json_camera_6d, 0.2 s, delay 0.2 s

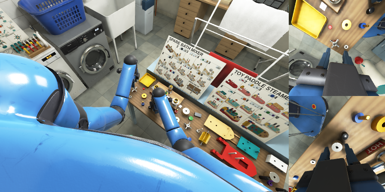R 82 94 891, 0 48 88, -27 -85 46, 51. L -78 -95 888, 1 47 88, -27 85 -45, 42. Base. Camera 868, 0 -47 -88
{"right": {"position": [0.082, 0.094, 0.891], "rotation": [-0.963, 0.240, -0.127, -0.271, -0.846, 0.459], "gripper": 0.051}, "left": {"position": [-0.078, -0.095, 0.888], "rotation": [0.963, 0.233, -0.133, -0.269, 0.850, -0.454], "gripper": 0.042}, "base": [0.000, 0.000, 0.000]}

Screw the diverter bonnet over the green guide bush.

{"right": {"position": [0.082, 0.105, 0.912], "rotation": [-0.963, 0.238, -0.126, -0.270, -0.848, 0.457], "gripper": 0.051}, "left": {"position": [-0.078, -0.095, 0.888], "rotation": [0.963, 0.233, -0.133, -0.269, 0.850, -0.454], "gripper": 0.042}, "base": [0.000, 0.000, 0.000]}
